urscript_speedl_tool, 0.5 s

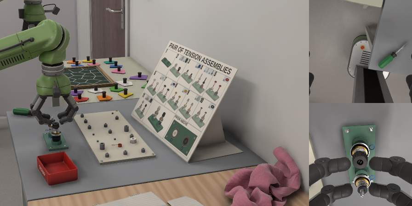R -276 522 1338, -3 100 7, -95 0 -31, 20, tips 19 -18 131, 18 18 131, -18 18 131, -18 -18 130. L -401 386 1689, -1 100 0, 48 0 -88, 126, tips 18 74 147, 18 -74 147, -18 -74 147, -18 74 147. Base. Camera 587, 1 32 95, 100 -2 0

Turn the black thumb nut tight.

speedl(in_tool([0.016, 0.029, -0.001, -0.14, 0.00, -1.95]), a=5) # right
rq_move(214) # right
set_thumb([0.000, 0.000, 0.000]) # right
set_index([0.000, 0.000, 0.000]) # right
set_middle([0.000, 0.000, 0.000]) # right
set_ring([0.000, 0.000, 0.000]) # right
speedl(in_tool([0.000, 0.000, 0.000, 0.00, 0.00, 0.00]), a=5) # left
rq_move(0) # left
set_thumb([0.000, 0.000, 0.000]) # left
set_index([0.000, 0.000, 0.000]) # left
set_middle([0.000, 0.000, 0.000]) # left
set_ring([0.000, 0.000, 0.000]) # left
set_base([0.000, 0.000, 0.000])
